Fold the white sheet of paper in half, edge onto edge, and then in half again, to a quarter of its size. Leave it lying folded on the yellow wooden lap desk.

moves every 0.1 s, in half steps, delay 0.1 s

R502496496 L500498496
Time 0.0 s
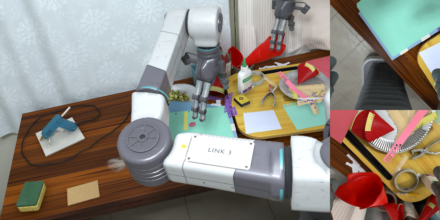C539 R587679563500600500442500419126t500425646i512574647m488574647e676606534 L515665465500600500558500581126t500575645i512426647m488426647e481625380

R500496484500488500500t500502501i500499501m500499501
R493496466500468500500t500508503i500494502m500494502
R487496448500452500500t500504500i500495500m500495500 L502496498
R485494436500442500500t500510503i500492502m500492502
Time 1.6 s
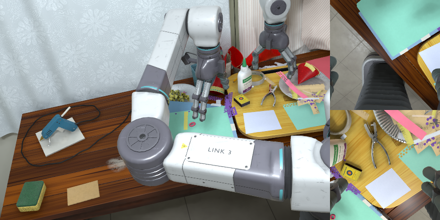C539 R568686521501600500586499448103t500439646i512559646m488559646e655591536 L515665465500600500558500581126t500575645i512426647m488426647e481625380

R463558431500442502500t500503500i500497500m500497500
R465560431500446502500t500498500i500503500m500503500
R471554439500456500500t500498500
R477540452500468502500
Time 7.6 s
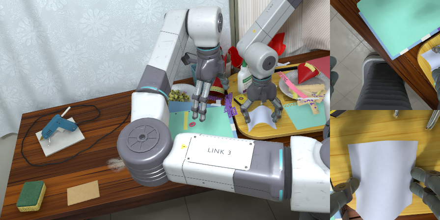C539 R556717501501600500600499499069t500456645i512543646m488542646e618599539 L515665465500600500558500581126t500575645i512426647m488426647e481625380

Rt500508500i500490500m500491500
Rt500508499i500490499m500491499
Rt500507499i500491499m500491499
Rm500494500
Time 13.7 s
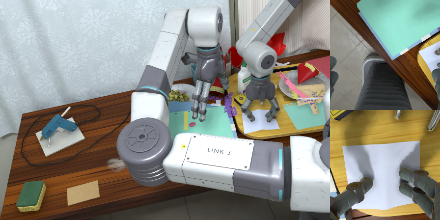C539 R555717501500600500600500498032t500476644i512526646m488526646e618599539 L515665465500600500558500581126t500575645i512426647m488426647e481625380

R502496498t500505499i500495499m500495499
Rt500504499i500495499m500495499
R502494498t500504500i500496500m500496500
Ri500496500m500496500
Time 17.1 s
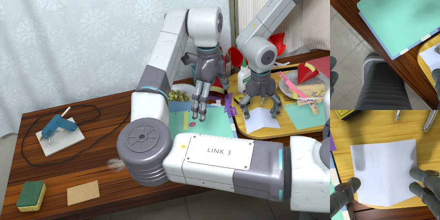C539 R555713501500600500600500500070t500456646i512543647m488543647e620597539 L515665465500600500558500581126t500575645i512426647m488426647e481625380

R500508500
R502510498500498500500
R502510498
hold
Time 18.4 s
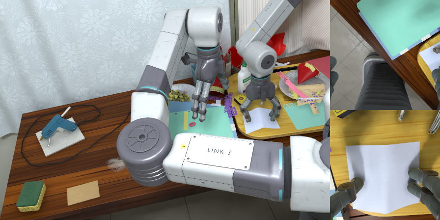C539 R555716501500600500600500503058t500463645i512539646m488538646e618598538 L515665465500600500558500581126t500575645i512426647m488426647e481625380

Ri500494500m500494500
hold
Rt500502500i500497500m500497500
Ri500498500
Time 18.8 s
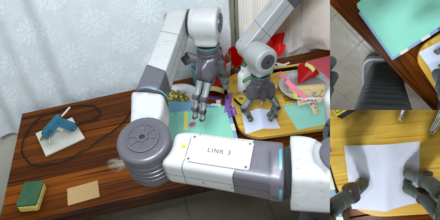C539 R555716501500600500600500503046t500469645i512532646m488531646e618598538 L515665465500600500558500581126t500575645i512426647m488426647e481625380

Rt500502500i500497500m500497500
Rt500506500i500495500m500495500
Rt500507499i500494499m500494499
Rt500507499i500494499m500494499
Rt500507499i500494499m500494499
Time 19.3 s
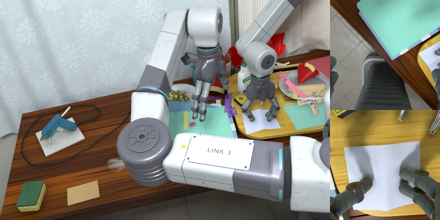C539 R555716501500600500600500503034t500475644i512527646m488526645e618598538 L515665465500600500558500581126t500575645i512426647m488426647e481625380

Ri500495500m500495500
Rt500505499i500495500m500495500
R500494498t500504499i500495500m500495500
Rt500504500i500496500m500496500
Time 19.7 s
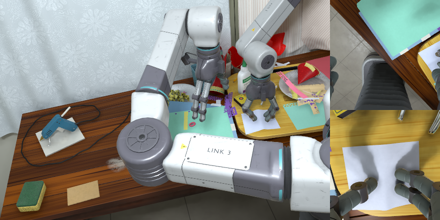C539 R555716501500600500600500503021t500482643i512520645m488520645e618598538 L515665465500600500558500581126t500575645i512426647m488426647e481625380

R502494496t500504500i500496500m500496500
Ri500496500m500496500
R502494498t500504499i500496499m500496499
Ri500496499m500496499
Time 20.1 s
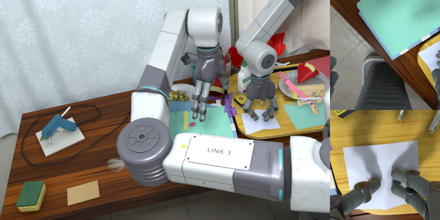C539 R555716501500600500600500503012t500486643i512516645m488515645e618598538 L515665465500600500558500581126t500575645i512426647m488426647e481625380

R500496498t500503500
R500496498i500498500m500498500
R500494498t500502500i500498500m500498500
R502492498t500502500i500498500m500498500
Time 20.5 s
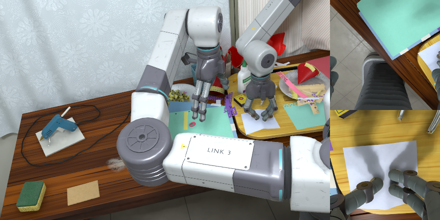C539 R555715501500600500600500503006t500489643i512513645m488512644e618598538 L515665465500600500558500581126t500575645i512426647m488426647e481625380

Rt500502500i500498500m500498500
Rt500502500i500498500m500498500
R500496498t500502500i500498500m500498500
hold
Rt500500501m500500501
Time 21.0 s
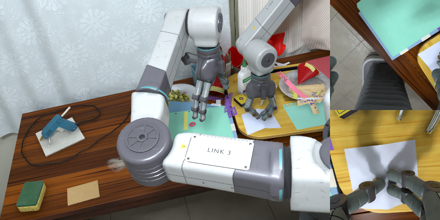C539 R555715501500600500600500503000t500492643i512510645m488509644e618598538 L515665465500600500558500581126t500575645i512426647m488426647e481625380

Rt500498501i500501501
R500492498t500497501m500501501
R502480498t500493502i500504502m500505502
R502476498t500490502i500508501m500508501
R502480498t500486501i500513501m500513501
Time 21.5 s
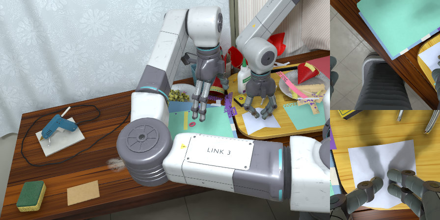C539 R555712501500600500600500503007t500487645i512512646m488512646e619597538 L515665465500600500558500581126t500575645i512426647m488426647e481625380

R500488498t500484500i500516500m500516500
Rt500484500i500517500m500517500
hold
Rt500494500
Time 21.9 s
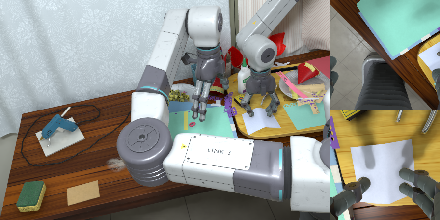C539 R555711501500600500600500503044t500469645i512530646m488530647e620596538 L515665465500600500558500581126t500575645i512426647m488426647e481625380

hold
hold
hold
R502504498500496502500t500494500i500506500m500506500
R500508498500494502500t500489500i500511500m500511500
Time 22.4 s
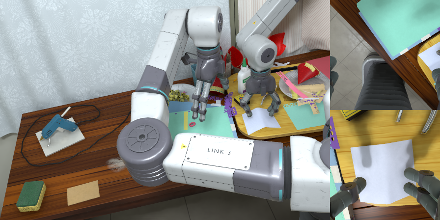C539 R555711501500600500600500503052t500465645i512534646m488534647e620596538 L515665465500600500558500581126t500575645i512426647m488426647e481625380

R500510496500494500500
R500510496500494500500
R500512496500494500500
R500512498500494500500
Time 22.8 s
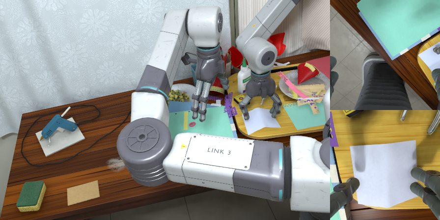C539 R555713501500600500600500507072t500455645i512544646m488544647e619597538 L515665465500600500558500581126t500575645i512426647m488426647e481625380

R500510498
R502508498
R502504498
R500500498
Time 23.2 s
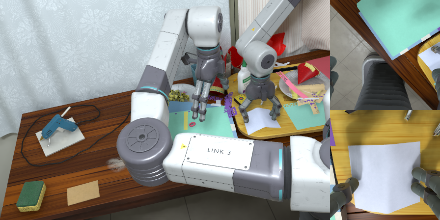C539 R555716501500600500599500510073t500455645i512545646m488544647e617598538 L515665465500600500558500581126t500575645i512426647m488426647e481625380

hold
Rt500502500i500498500m500498500
Rt500506500i500496500m500496500
Rt500502500i500499500m500499500
Rt500505500i500496500m500496500
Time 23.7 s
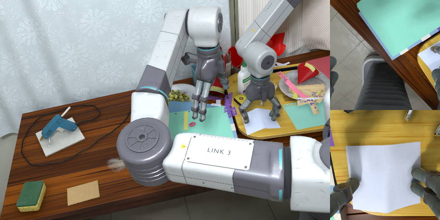C539 R554717501500600500599500510069t500457645i512543646m488543646e617598538 L515665465500600500558500581126t500575645i512426647m488426647e481625380

Rt500501500i500499500m500499500
Rt500504500i500497500m500497500
Rt500508500i500494500m500494500
Rt500509499i500492500m500492500
Rt500509498i500492499m500492499
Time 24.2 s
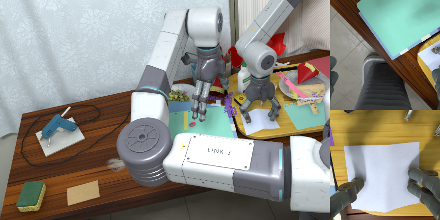C539 R554717501500600500599500510056t500464645i512538646m488538647e617598538 L515665465500600500558500581126t500575645i512426647m488426647e481625380

Rt500507499i500493499m500493499
Rt500506500i500494500m500494500
Rt500503500
Rt500503500i500496500m500496500
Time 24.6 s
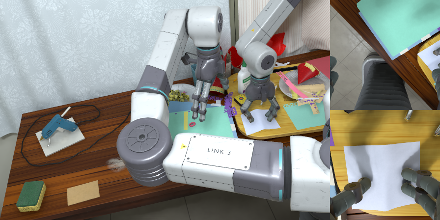C539 R554717501500600500599500510039t500473644i512530646m488530646e617598538 L515665465500600500558500581126t500575645i512426647m488426647e481625380

Ri500497500m500497500
Rt500504500i500496500m500496500
hold
Rt500506499i500495499m500495499
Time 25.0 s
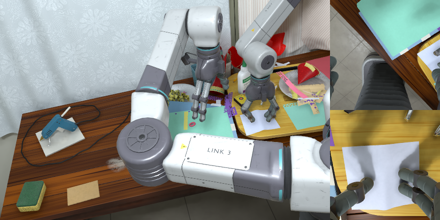C539 R554717501500600500599500510032t500476644i512526646m488526646e617598538 L515665465500600500558500581126t500575645i512426647m488426647e481625380

R502496498t500506499i500495499m500495499
R502494498t500506499i500494499m500495499
Rm500495499
Rt500504500i500496500m500496500
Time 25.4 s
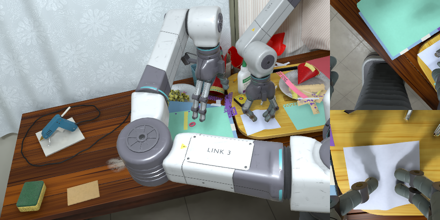C539 R555716501500600500600500510020t500483643i512520645m488520645e617598538 L515665465500600500558500581126t500575645i512426647m488426647e481625380

R500494498i500496500m500496500
Rt500503500i500496500m500496500
Rt500503499i500496499m500496499
R502496496t500504499i500496499
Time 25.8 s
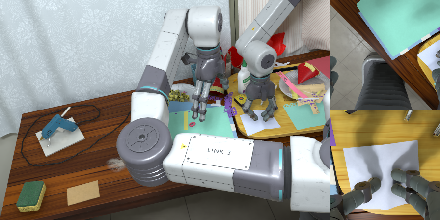C539 R554716501500600500599500510012t500486643i512516645m488515645e618598538 L515665465500600500558500581126t500575645i512426647m488426647e481625380

R502494498i500497500m500497500
R502494498
R502494498t500502500i500498500m500498500
R500494498t500502500i500498500m500498500
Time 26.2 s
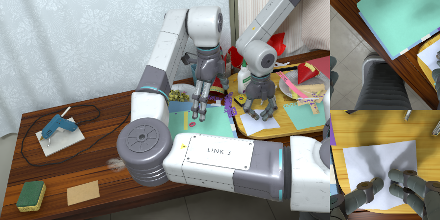C539 R555715501500600500599500510006t500490642i512512645m488512645e618598538 L515665465500600500558500581126t500575645i512426647m488426647e481625380

R500494498t500502500i500498500m500498500
Rt500502500i500498500m500498500
Rt500502500i500498500m500498500
Rt500501500
R502492498t500498502i500500501m500500501
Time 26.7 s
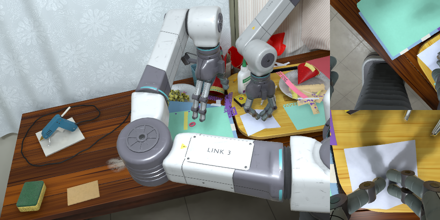C539 R555715501500600500599500510000t500493642i512510645m488510645e618597538 L515665465500600500558500581126t500575645i512426647m488426647e481625380

R502480498i500501501m500501501e508502502
R500476498t500496502i500504501m500503501
R500480498t500488502i500511501m500511501
R500488498t500478501i500520501m500520501
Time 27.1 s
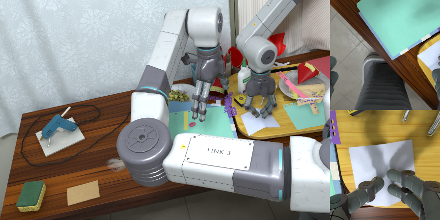C539 R555712501500600500599500510005t500489644i512512646m488512646e620597539 L515665465500600500558500581126t500575645i512426647m488426647e481626380

Rt500478501i500520501m500521501
Rt500485500
Ri500507500m500507500
hold
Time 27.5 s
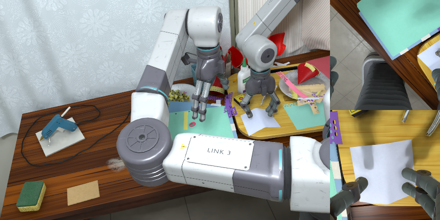C539 R554711501500600500599500510049t500466646i512532647m488532647e621596538 L515665465500600500558500581126t500575645i512426647m488426647e481625380

hold
hold
R500502498500498500500t500495500i500505500m500505500
R500508496500496500500t500489500i500511500m500511500
R500510496500494500500
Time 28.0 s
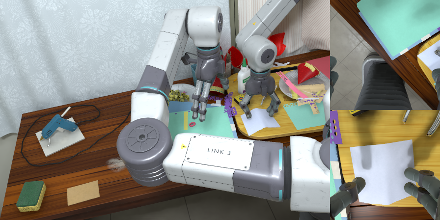C539 R554712501500600500599500511056t500462646i512536647m488536647e620597538 L515665465500600500558500581126t500575645i512426647m488426647e481625380

R500510496500494500500
R498510498500494500500
R498510498502494500500
R500510496
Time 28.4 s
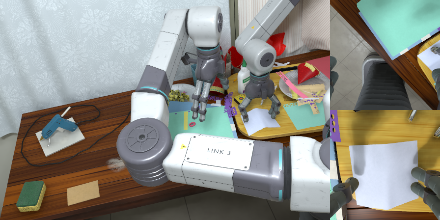C539 R554714500500600500599500515073t500454646i512544647m488544647e618598539 L515665465500600500558500581126t500575645i512426647m488426647e481626380

R502510496
hold
hold
Rt500503500i500498500m500498500
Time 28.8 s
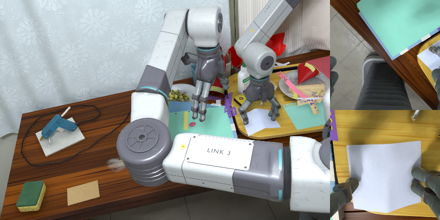C539 R554716500500600500599500516073t500454646i512544647m488544647e616599538 L515665465500600500558500581126t500575645i512426647m488426647e481625380

hold
R500498498t500502500
Rt500503500i500498500m500498500
Rt500501500i500499500m500499500
Rt500502500i500498500m500498500
Rt500502500
Rt500506499i500495499m500495499
Rt500510499i500493499m500493499
Rt500510499i500492499m500492499
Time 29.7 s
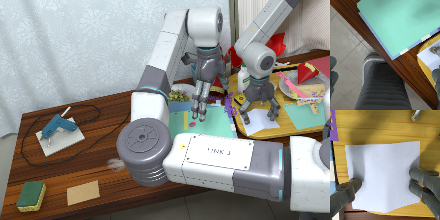C539 R554717500500600500599500516063t500460645i512540647m488540647e616599538 L515665465500600500558500581126t500575645i512426647m488426647e481625380

Rt500509499i500492500m500492500
Rt500507499i500493500m500493500
Ri500494500m500494500
Rt500503500i500496500m500496500
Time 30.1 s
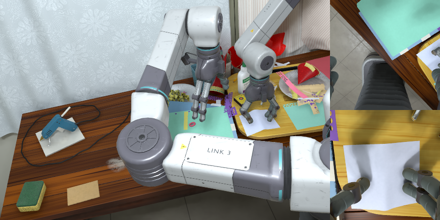C539 R554717500500600500599500516042t500471644i512531646m488531646e616599538 L515665465500600500558500581126t500575645i512426647m488426647e481625380

hold
Rt500502501i500497500m500497500
Rt500503500i500496500m500496500
Rt500505500i500496500m500496500
R502496498t500506499i500495499m500495499
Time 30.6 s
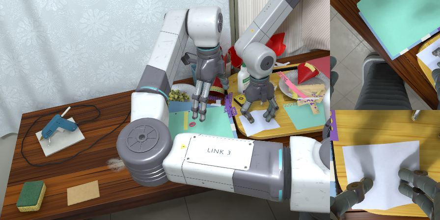C539 R554717500500600500599500516033t500475644i512525646m488526646e616599538 L515665465500600500558500581126t500575645i512426647m488426647e481625380

Rt500506499i500495499m500495499
R502494498t500506499i500495499m500495499
Ri500495499m500495499
R500494498t500504500i500496500m500496500
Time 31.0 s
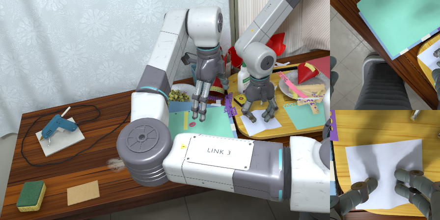C539 R554716500500600500599500516021t500482643i512520645m488520645e617599538 L515665465500600500558500581126t500575645i512426647m488426647e481625380

Rt500503500i500496500m500496500
R500494498t500503499i500497500m500497500
Rt500503499i500496500m500496500
R502494498t500503500
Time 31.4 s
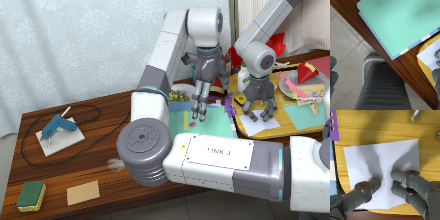C539 R554716500500600500599500516012t500486643i512515645m488516645e617598538 L515665465500600500558500581126t500575645i512426647m488426647e481625380

Rt500503500i500497500m500497500
R502494498t500503500i500497500m500497500
R500494498t500503500i500497500m500497500
R500494498i500497499
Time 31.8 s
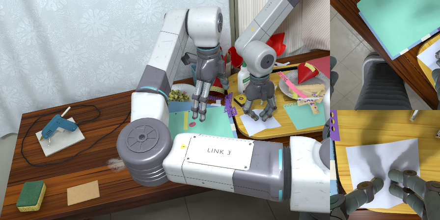C539 R554715500500600500599500516005t500490643i512512645m488512645e617598538 L515665465500600500558500581126t500575645i512426647m488426647e481625380

Rt500494503i500503502m500503502
hold
hold
hold
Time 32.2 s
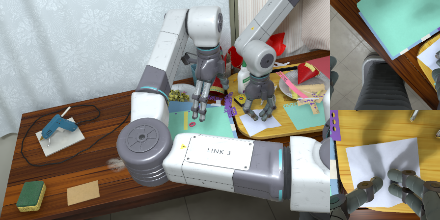C539 R554715500500600500599500516008t500487645i512513646m488513646e617598538 L515665465500600500558500581126t500575645i512426647m488426647e481625380

hold
R502486498
R502476498t500498500i500502500m500502500
R500476498t500492500i500508500m500508500
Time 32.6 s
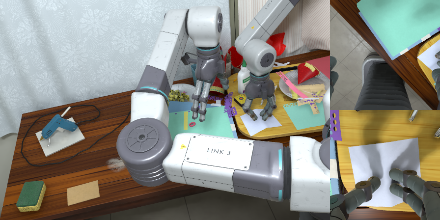C539 R554713500500600500599500516012t500485646i512514647m488514647e618597538 L515665465500600500558500581126t500575645i512426647m488426647e481626380

R500484498t500487500i500513500m500513500
Rt500483500i500517500m500517500
Rt500487500i500514500m500514500
R500496498
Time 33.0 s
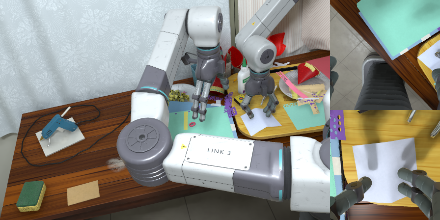C539 R554711500500600500599500516041t500470646i512528647m488528647e619596538 L515665465500600500558500581126t500575645i512426647m488426647e481625380

hold
hold
hold
R502502498500498500500t500498500i500502500m500502500
R502506500500494500500t500492500i500508500m500508500
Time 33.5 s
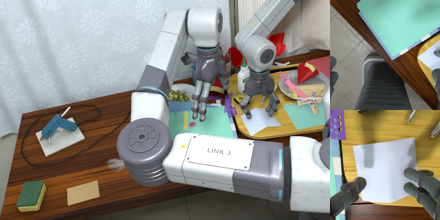C539 R554711500500600500599500517052t500465646i512534647m488534647e619596538 L515665465500600500558500581126t500575645i512426647m488426647e481625380

R504508500500492500500t500491500i500508500m500508500
R504508498500494500500
R504508498500494500500
R502506500500494500500t500499500
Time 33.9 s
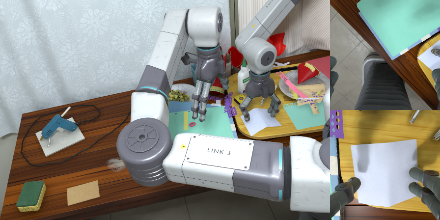C539 R554713500500600500598500521068t500457646i512541647m488542647e619597538 L515665465500600500558500581126t500575645i512426647m488426647e481626380

R502508500500496500500
R502512498
R500512496
R500510498
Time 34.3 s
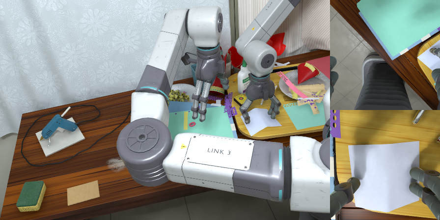C539 R555716500500600500597500524068t500456646i512542647m488542647e618598538 L515665465500600500558500581126t500575645i512426647m488426647e481625380

R502504498
R502500498
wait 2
Ri500501500
Rm500501500
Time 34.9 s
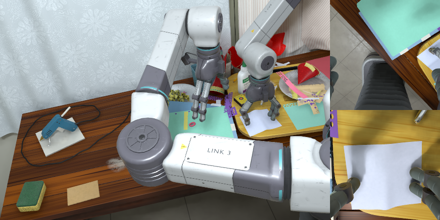C539 R554717500500600500597500524069t500456646i512542647m488542647e617599538 L515665465500600500558500581126t500575645i512426647m488426647e481625380

hold
R502500498
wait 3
Ri500501500
Rm500501500
Ri500502500
hold
Rt500505500i500495500m500495500
hold
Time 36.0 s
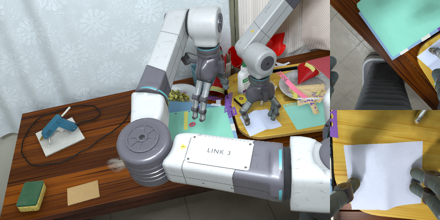C539 R554717500500600500597500524069t500456646i512542647m488542647e617599538 L515665465500600500558500581126t500575645i512426647m488426647e481626380

R500500498
Rt500501500i500499500m500499500
Rt500505499i500496500m500496500
Rt500509499i500494500m500493500
Rt500510498i500492499m500492499
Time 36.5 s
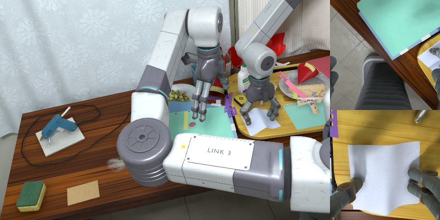C539 R554717500500600500597500524061t500461646i512539647m488539646e616599538 L515665465500600500558500581126t500575645i512426647m488426647e481626380

Rt500508499i500492499m500492499
Ri500494500m500494500
hold
Rt500501501
